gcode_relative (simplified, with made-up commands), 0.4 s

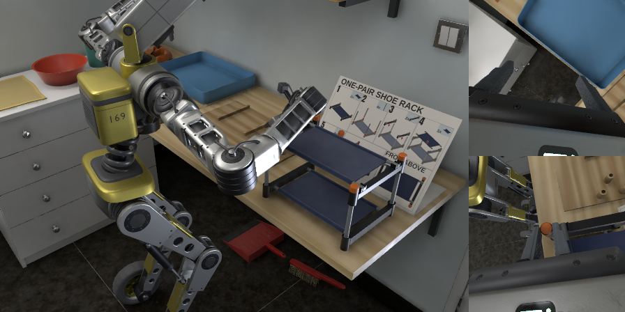R 294 -299 218, -10 64 -76, 99 16 0, 21. L 344 593 262, 18 23 -96, 55 -83 -10, 110. Base. Camera -345 -1169 859, 43 72 -55, 85 -52 -1

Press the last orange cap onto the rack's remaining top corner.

T1 G91 G1 X-0.2 Y-0.1 Z-9.3 A0.0 B0.0 C0.0 S0.0
